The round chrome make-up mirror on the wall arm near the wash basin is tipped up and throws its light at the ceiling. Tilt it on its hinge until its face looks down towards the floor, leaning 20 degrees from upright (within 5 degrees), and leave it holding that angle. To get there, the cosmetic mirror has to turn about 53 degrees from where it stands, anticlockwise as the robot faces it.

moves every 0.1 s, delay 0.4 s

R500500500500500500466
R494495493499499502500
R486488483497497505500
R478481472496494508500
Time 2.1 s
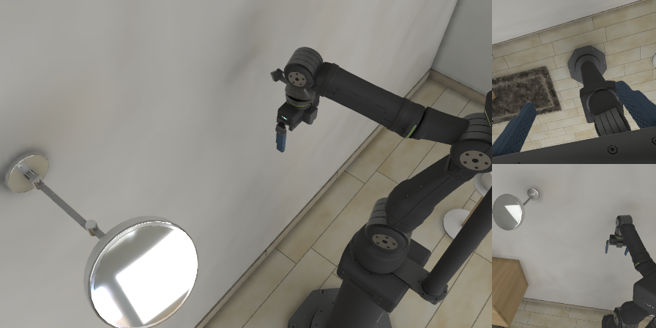C554 R531753458500600500564500577110

R473475464495493511500
R472473458494492512500
R474472456493492513500
R476472454493492515500
R478471452493492516500
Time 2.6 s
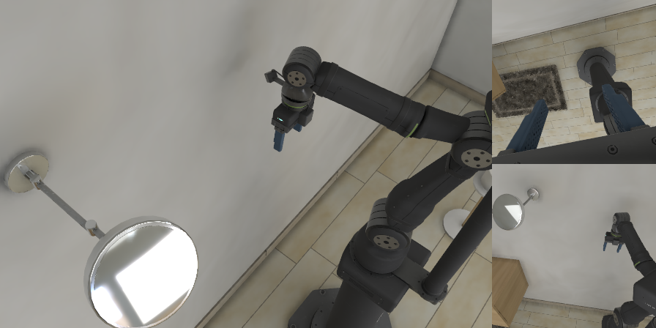C554 R523745447489599495558511581076

R480471451493492517500
R483472452493492517500
R486473452494492517500
R486474452494492517500
R488473452494493517500
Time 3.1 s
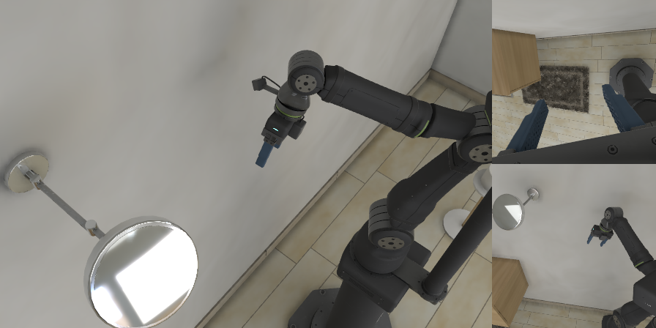C554 R510730422465592480539534586076

R489473453494493518500
R491474454494493518500
R491475454494492518500
R491475455494492517500
R491474455494493518500
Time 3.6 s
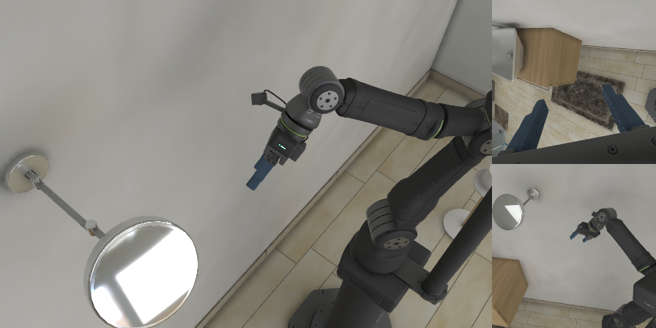C554 R503716397443574465514551585076

R491475456494493518500
R491475458494493518500
R490476461494493518500
R491477463494493518500
R489478465494493517500
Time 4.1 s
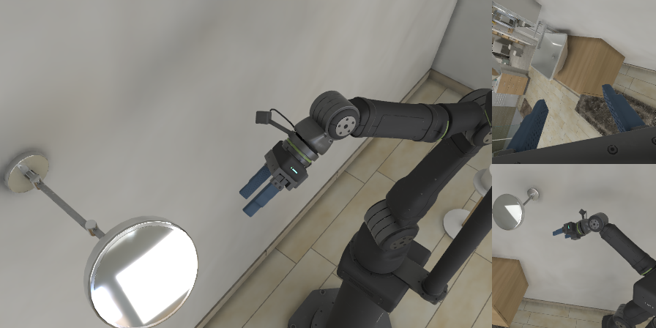C554 R499702372429549450485559579076

R488479467495493517500
R488482473495494516500
R490485481496495513500
R494491489498497508500
hold
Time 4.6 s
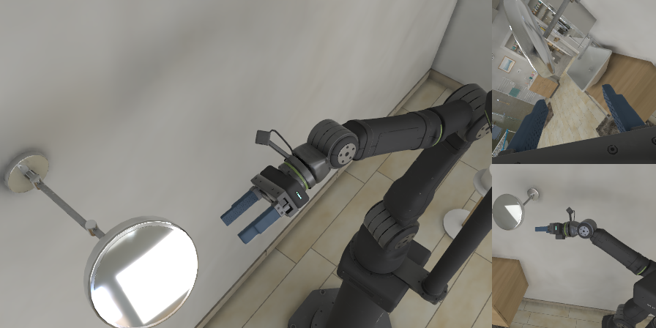C554 R493690353425520437457557570076

R500499499
hold
hold
R493496497
R482490491499500500500
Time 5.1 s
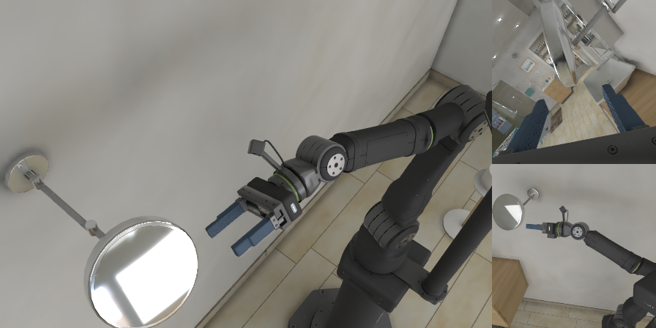C554 R490685347426508433446553565076

R473486486
R469482485500501500488
R470483486
R476486488499501500474
R481488491
R486491493
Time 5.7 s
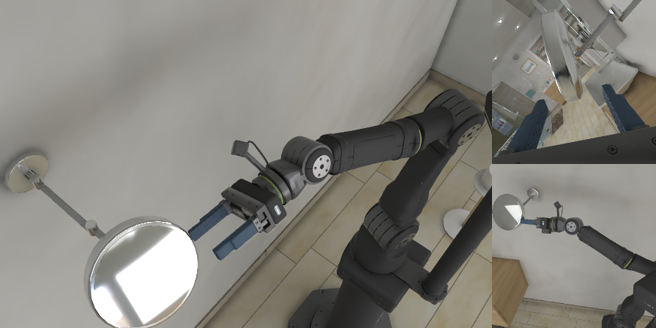C554 R480679342426508433447554565076

R492495496
hold
hold
R500500500500500500460
R500500500500500500460
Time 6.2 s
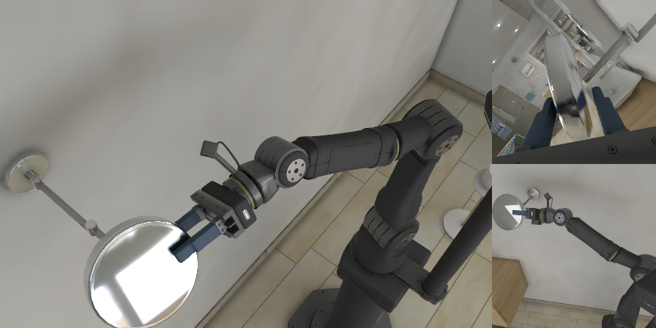C554 R470674337425508434448554565050

R500500500500500500460
hold
R500500500500500500464
hold
R500501501501501501500
R500502500504501504500
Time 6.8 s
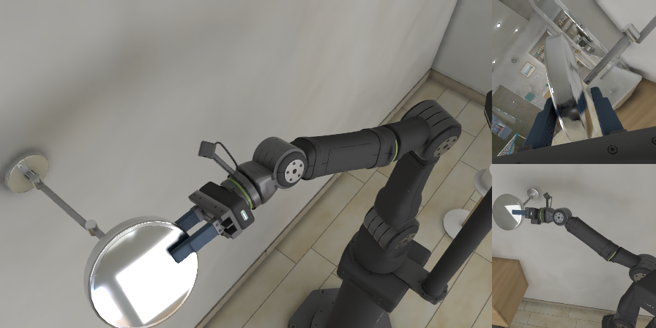C554 R470674337425507434447554565032

R501503500509501508500
R501504500513501512500
R501505500515501514500
R501506500516501515500
R501506500516502515500
